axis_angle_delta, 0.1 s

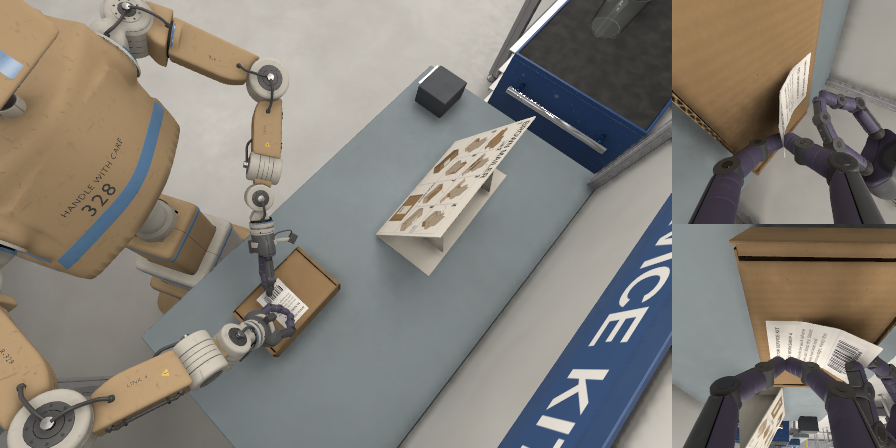R 481 -135 117, 22 45 -87, -90 44 0, 0, tips 0 -6 145, 0 7 146. L 411 -92 110, 33 -80 -51, 55 -27 79, 0, tips 0 6 145, 0 -6 146. Base. Camera 639 -207 1049, -12 34 -93, 95 31 -1

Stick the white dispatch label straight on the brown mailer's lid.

right position: -0.2 0.1 -0.7; rotation: 0.07 0.12 0.99 0.5; thumb: 0.0 0.2 -0.1; index: 0.0 -0.5 -0.2
left position: -0.4 -0.1 0.0; thumb: 0.0 -0.7 -0.3; index: 0.0 1.1 -0.5
base: 0.0 0.0 0.0
